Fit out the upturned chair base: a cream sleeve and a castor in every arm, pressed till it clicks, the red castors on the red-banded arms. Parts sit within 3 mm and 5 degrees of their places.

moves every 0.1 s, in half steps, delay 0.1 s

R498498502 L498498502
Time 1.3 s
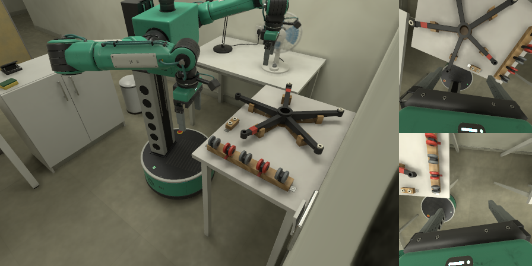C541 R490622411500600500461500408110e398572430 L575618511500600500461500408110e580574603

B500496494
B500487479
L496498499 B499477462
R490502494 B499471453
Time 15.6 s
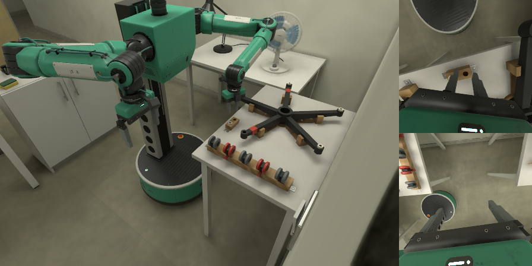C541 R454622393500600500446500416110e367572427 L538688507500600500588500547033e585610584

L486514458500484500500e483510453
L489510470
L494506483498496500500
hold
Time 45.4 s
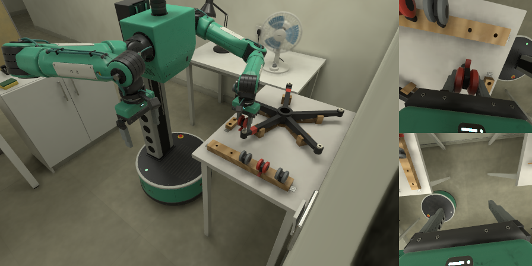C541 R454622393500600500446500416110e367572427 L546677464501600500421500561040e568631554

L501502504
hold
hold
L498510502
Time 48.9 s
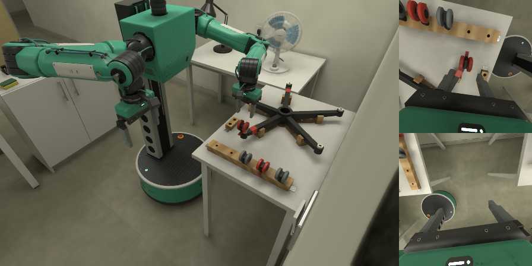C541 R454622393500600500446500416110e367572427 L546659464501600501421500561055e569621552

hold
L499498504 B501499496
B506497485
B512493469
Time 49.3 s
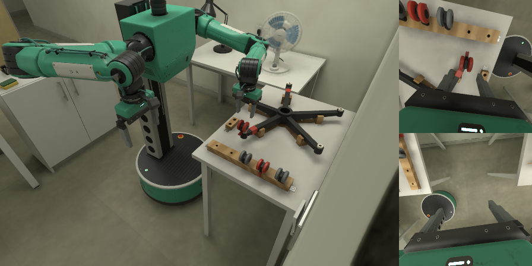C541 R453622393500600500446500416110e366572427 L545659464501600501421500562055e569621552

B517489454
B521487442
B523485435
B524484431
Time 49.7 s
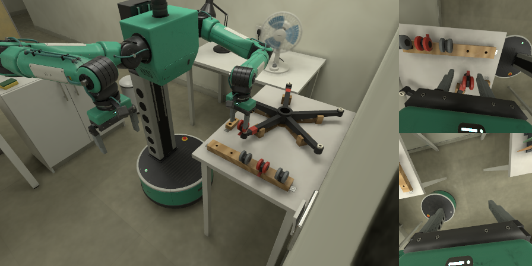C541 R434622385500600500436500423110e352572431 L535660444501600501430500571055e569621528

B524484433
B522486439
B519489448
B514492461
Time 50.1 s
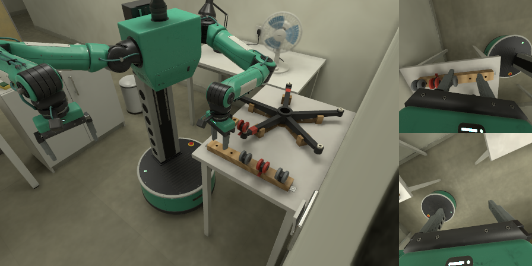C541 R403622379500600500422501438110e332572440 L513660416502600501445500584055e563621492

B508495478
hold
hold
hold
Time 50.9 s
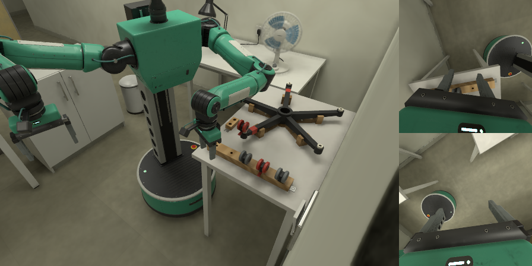C541 R391622378500600500417500444110e324572444 L503660407502600501452500588055e559621479

L531510518500494500500
L542516523500490500500
L558524532502484498500
L572530537502478498500
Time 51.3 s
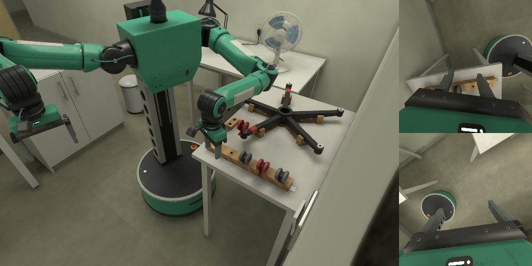C541 R391622379500600500417500444110e324572444 L511663411502600501447500585055e567624485

L583536541502472498500
L588538544503470497500
L586536544503472497500
L577532540502476498500
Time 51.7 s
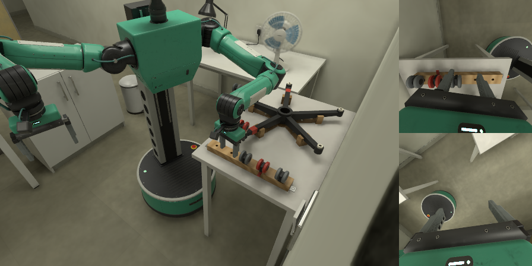C541 R391622379500600500417500444110e324572444 L527670418503600503433500574055e576628494

L563526533502482500500
L551520525502486500500e518526533
L533514517e507526521
L519508512
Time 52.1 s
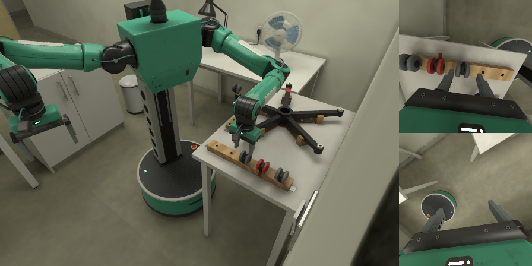C541 R391622379500600500417500444110e324572444 L541676425504600505423500563055e583633503

L510502506
hold
hold
hold
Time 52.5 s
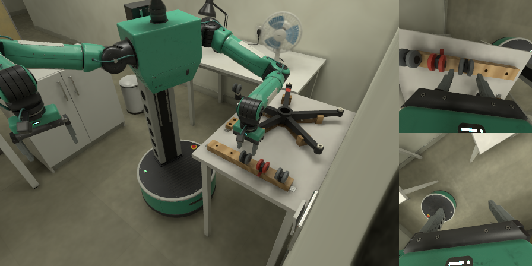C541 R391622378500600500417500444110e324572444 L543677426504600505422500563055e584634505

hold
L501508504500498500500
L501522504
L503542505500498500500
L503556505500496498500
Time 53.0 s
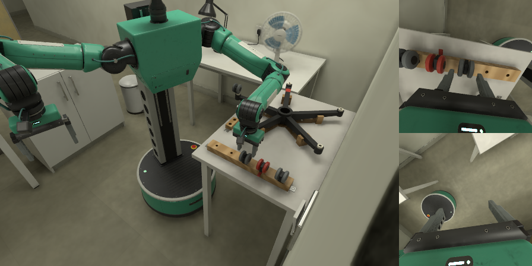C541 R391622379500600500417500444110e324572444 L544681427504600505421500562055e584635506

L503558505
L501550506
L501532506
L501516504
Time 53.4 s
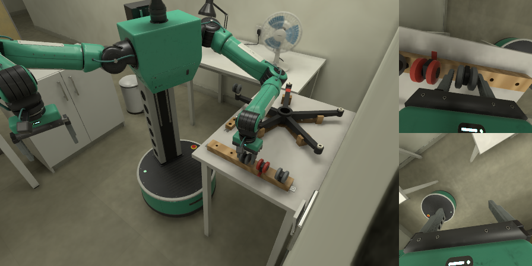C541 R391622378500600500417500444110e324572444 L544693427505600506420500561055e583641508

L500504502
L500502502
L500498502498500500474
hold
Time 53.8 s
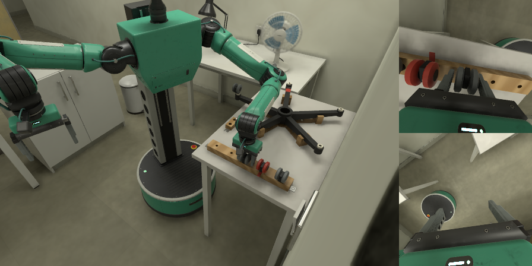C541 R391622379500600500417500444110e324572444 L544694427505600505420500561055e583642508

hold
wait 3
L500494502
L500488502
L500476502
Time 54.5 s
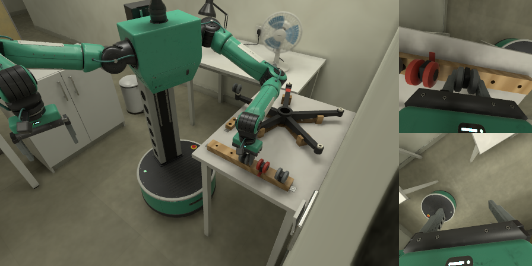C541 R391622378500600500417500444110e324572444 L544694427504600505420501561040e583642508

L500464502
L500442500
L502426500
L515414501
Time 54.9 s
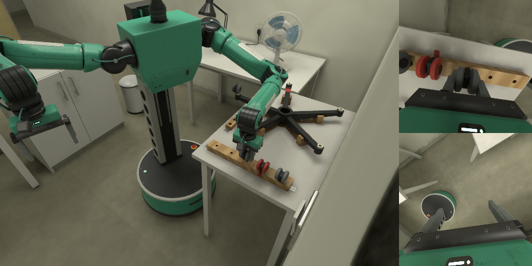C541 R391622379500600500417500444110e324572444 L544684427504600505420501561040e584637507

L533412503
L561428507500502502500
L583452512
L598474515498500502500
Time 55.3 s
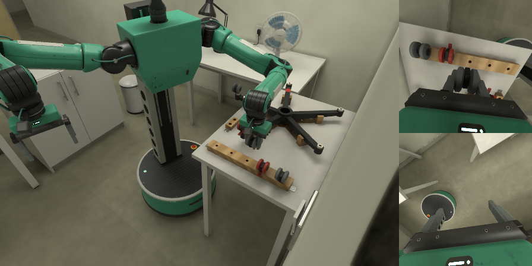C541 R391622378500600500417500444110e324572444 L554668427504600505421500561040e589629510

L604490515496500501500
L606500515496500501500
L606504515
L606508515498502500500
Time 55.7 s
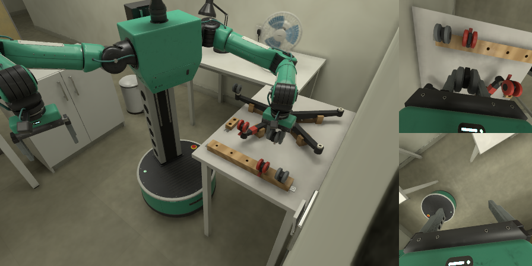C541 R391622379500600500417500444110e324572444 L573666430502600503421500561040e594627517

L606510515496502501500
L604512515
L602514516498500500500
L598512515498500500500
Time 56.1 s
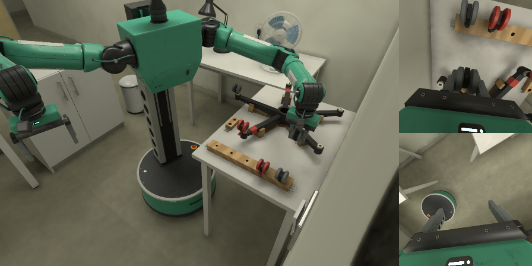C541 R391622379500600500417500444110e324572444 L599669433501600502422500562040e599625525

L589510513496500501500
L572508510
L556506510
L539504508500500500500
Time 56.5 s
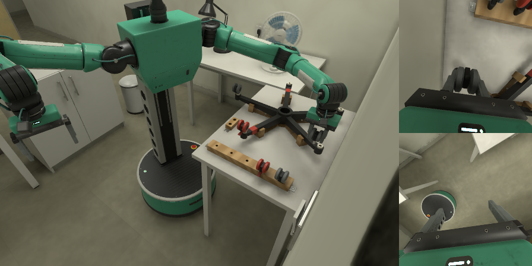C541 R391622379500600500417500444110e324572444 L615672435500600500422500562040e599624526

L524502505
hold
L503498503
hold
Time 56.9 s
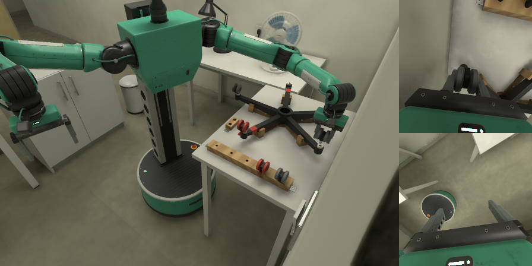C541 R391622378500600500417500444110e324572444 L621673435500600500422500562040e599624526

hold
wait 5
L498498500
hold
hold
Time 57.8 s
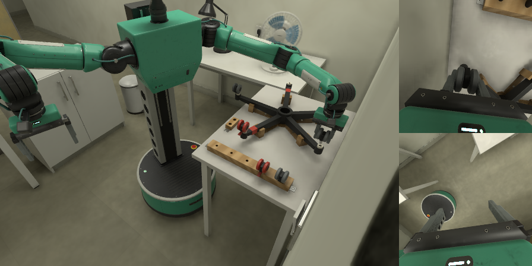C541 R391622379500600500417500444110e324572444 L621673435500600500422500562040e599624526

hold
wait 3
L503500505
L506502509498500500500
L508506508
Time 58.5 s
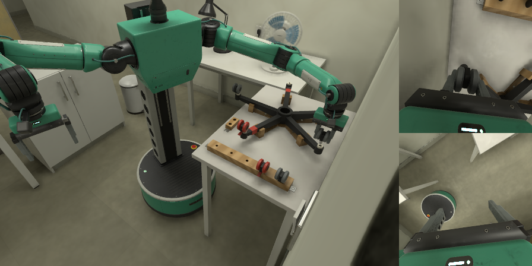C541 R391622378500600500417500444110e324572444 L622673435500600500422500562040e599624526

L508510508
L505512505
L501512504
L498512502
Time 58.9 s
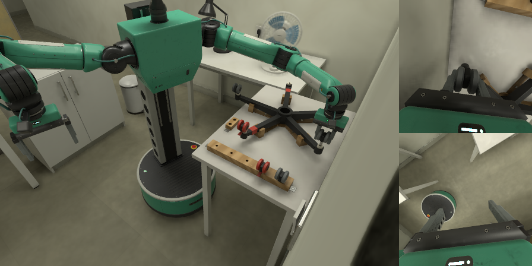C541 R391622379500600500417500444110e324572444 L623675436500600499421500562040e599625527

L500514502
L500508502
hold
hold
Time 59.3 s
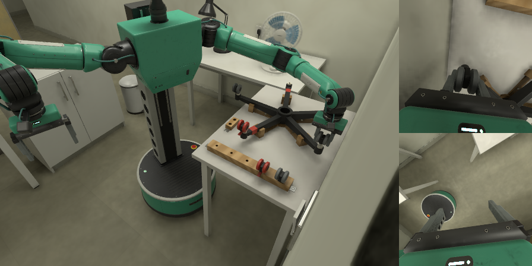C541 R391622379500600500417500444110e324572444 L623678436500600500422500562040e599626527

L501510504
L501524504
L498530502
L498526502
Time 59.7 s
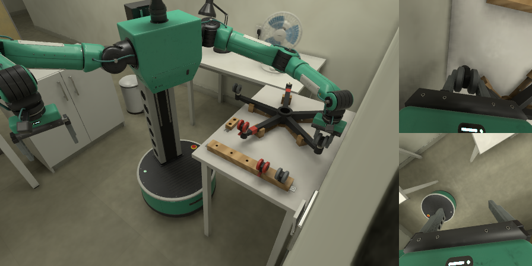C541 R391622379500600500417500444110e324572444 L623682436500600499422500562040e599627527

L498520502
R501498504 L498526502
hold
hold
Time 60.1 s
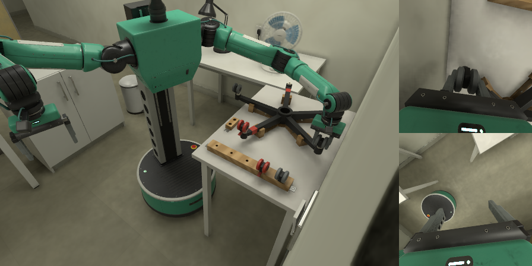C541 R391622379500600500417500444110e324572444 L623683436501600500422501562040e598628526

hold
hold
L499512504
L499502504
L498496502
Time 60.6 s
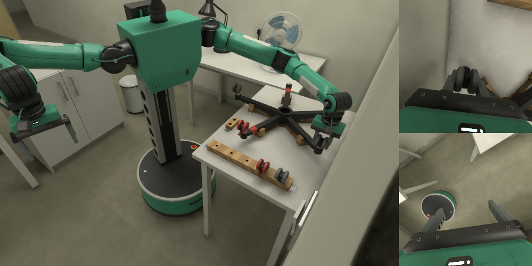C541 R391622379500600500417500444110e324572444 L623683436500600500422500562040e598628526

L498490502
hold
hold
hold
L498492502500500500515
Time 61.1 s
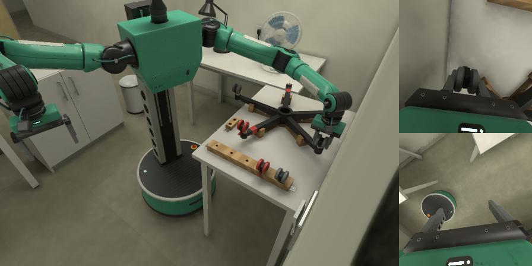C541 R391622379500600500417500444110e324572444 L623682436500600500422500562040e599628527

hold
hold
hold
hold
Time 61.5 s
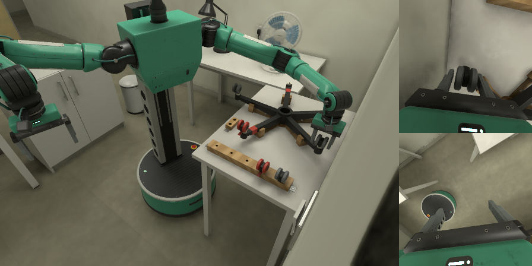C541 R391622379500600500417500444110e324572444 L623681436501600500422501562055e599627527

L501494504
L501482504
L501466504
L498452502
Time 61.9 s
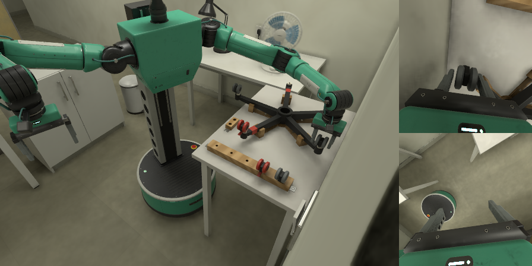C541 R391622379500600500417500444110e324572444 L623680436500600500422500562055e599627527

L496436501
L489426498
L469436491
L445456484
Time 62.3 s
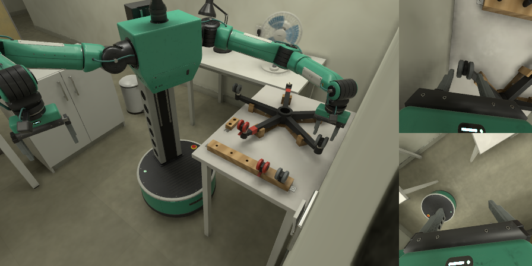C541 R391622379500600500417500444110e324572444 L622667436500600500422500562055e600621527

L425482476502500500500
L411500471
L405514468502500500500
L405518468503500497500
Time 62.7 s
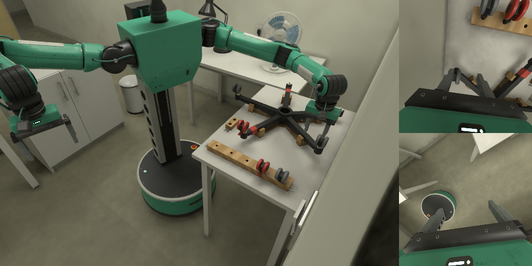C541 R391622379500600500417500444110e324572444 L607662431501600501422500562055e598621522

L405524468
L405528470502500500500
L407532472502500500500
L409530471502500500500
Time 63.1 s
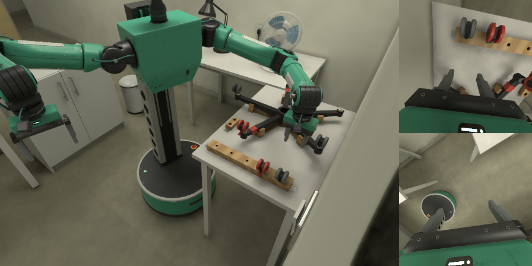C541 R391622379500600500417500444110e324572444 L583668423503600503421500562055e591626512

L414528472502500498500
L422526475502500498500
L436522480
L452516486
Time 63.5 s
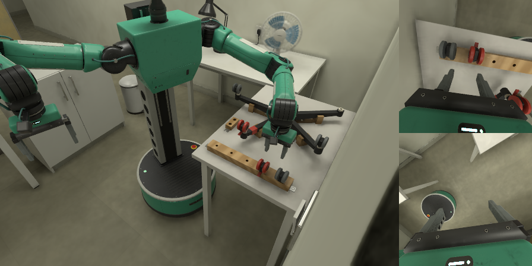C541 R391622379500600500417500444110e324572444 L567674417504600504421501562055e586629505

L467510491500502500500
L481504496
L492500500
hold
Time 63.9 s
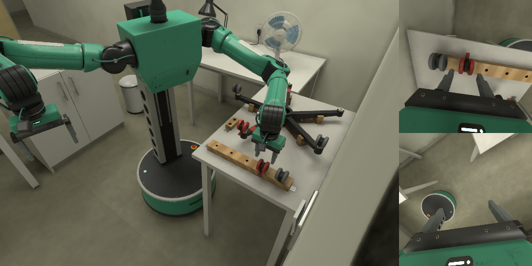C541 R391622379500600500417500444110e324572444 L559677414504600505422500562055e582630501

L500498502
hold
hold
L501510504500498500500
L503524505
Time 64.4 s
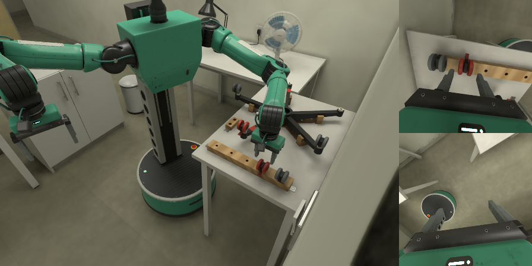C541 R391622379500600500417500444110e324572444 L559677414504600505422500562055e582630501

L503544505500498502500
L503558505
L503560505498498500500
L503552505
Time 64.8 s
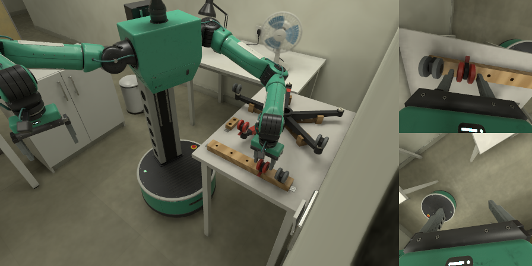C541 R391622379500600500417500444110e324572444 L560688415503600505421500561055e581635502

L501534506
L499516504
L500504502
hold
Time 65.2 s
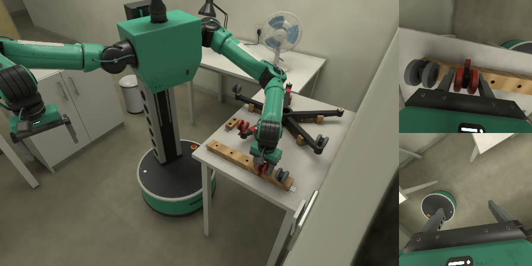C541 R391622379500600500417500444110e324572444 L560694415504600504421500561055e581638503

hold
L500498502500500500474
hold
hold
